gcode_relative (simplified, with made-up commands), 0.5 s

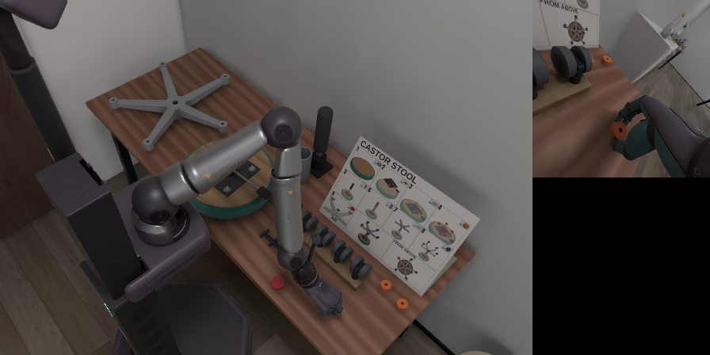R 320 -372 38, 0 0 -100, 33 -94 0, 25, tips 16 26 124, 23 67 125, 7 66 125, -10 40 60, -21 40 54. Base. Camera -192 -673 1307, 43 47 -77, 74 -67 1

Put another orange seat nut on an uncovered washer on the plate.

G91 G1 X-0.1 Y0.5 Z4.1 A0.0 B0.0 C0.0 S10.4
M100 (thumb) 0.3 2.1 -0.5
M100 (ring) 0.1 1.2 -2.2
M100 (little) -0.6 1.3 -2.4
